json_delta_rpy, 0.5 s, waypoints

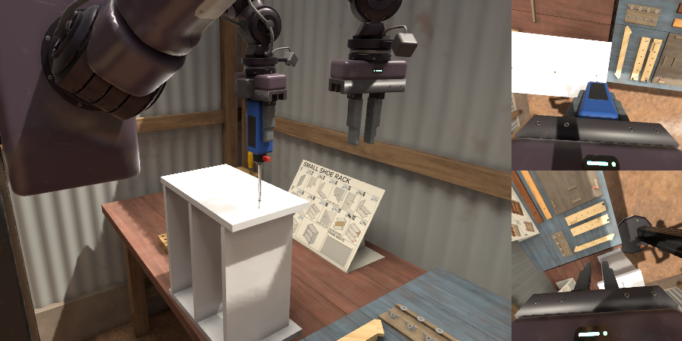R 445 -269 571, 0 1 -100, -97 25 0, 20. L 394 -46 540, 2 0 -100, 6 -100 0, 42. Base. Camera -38 -684 711, 52 79 -31, 84 -55 1

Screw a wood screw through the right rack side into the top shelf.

{"right": {"position": {"x": 1.6, "y": -0.4, "z": 0.0}, "rotation": {"roll": 0.9, "pitch": 0.0, "yaw": 0.0}}, "left": {"position": {"x": 0.2, "y": 0.6, "z": -14.8}, "rotation": {"roll": 0.1, "pitch": -0.1, "yaw": -1.2}, "grip": 0.29}, "base": {"forward": 0.0, "left": -0.5, "turn_left": 0.0}}
